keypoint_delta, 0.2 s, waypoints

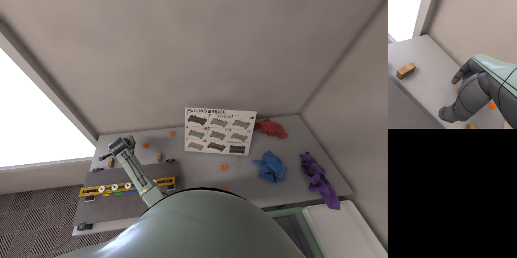R -378 828 457, 0 100 -3, -34 2 94, 45, tips 20 11 149, 20 96 150, 8 53 89, -13 48 80. Base. Head 10 53. Camera 948, 0 80 61, 100 0 0

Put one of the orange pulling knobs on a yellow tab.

R523520553496501517503499493t500511500i500495500m500500500r500500500 B500500500 E499500
